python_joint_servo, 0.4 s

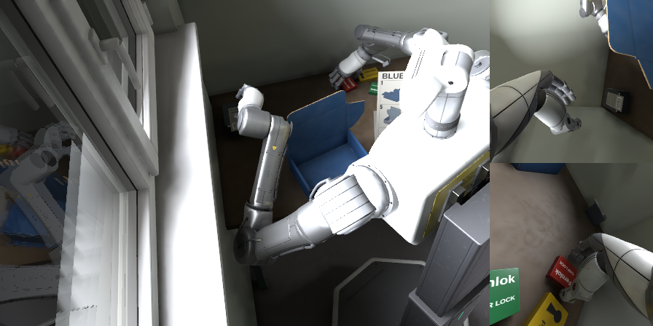R joints 48 35 -52 30 115 -52 -108, 716 -370 821, 26 -3 -97, 21 98 3, 69, tips 12 8 134, 25 93 135, 7 93 135, -12 94 131. L joints 24 28 -28 129 16 -74 -21, 634 150 1169, 65 20 -73, -45 88 -17, 40, tips 14 -23 134, 25 -79 135, 6 -79 136, -11 -79 131. Torso joints 914. Base. Camera -294 604 2373, 52 -23 -82, -59 -79 -15
right.servo_j([0.841, 0.606, -0.904, 0.520, 2.015, -0.913, -1.891])
right.gripper.move(0.069)
right.move_thumb(0.012, 0.008, 0.134)
right.move_index(0.025, 0.093, 0.135)
right.move_middle(0.007, 0.093, 0.135)
right.move_ring(-0.012, 0.094, 0.131)
left.servo_j([0.424, 0.488, -0.483, 2.252, 0.284, -1.288, -0.373])
left.gripper.move(0.040)
left.move_thumb(0.014, -0.023, 0.134)
left.move_index(0.025, -0.079, 0.135)
left.move_middle(0.006, -0.079, 0.136)
left.move_ring(-0.011, -0.079, 0.131)
torso.move(0.914)
base.move(0.000, 0.000, 0.000)

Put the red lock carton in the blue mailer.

right.servo_j([0.841, 0.606, -0.904, 0.521, 2.015, -0.913, -1.890])
right.gripper.move(0.055)
right.move_thumb(0.013, 0.015, 0.134)
right.move_index(0.025, 0.085, 0.135)
right.move_middle(0.007, 0.084, 0.135)
right.move_ring(-0.012, 0.085, 0.131)
left.move_middle(0.007, -0.078, 0.136)
